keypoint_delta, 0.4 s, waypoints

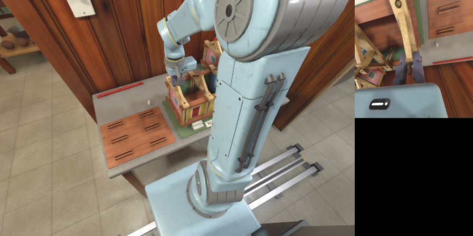R -9 414 461, 0 100 0, -91 0 -42, 13. Base. Camera 611, 0 81 58, 100 0 0

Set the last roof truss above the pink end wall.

R500508500489500494512499505 B500500500
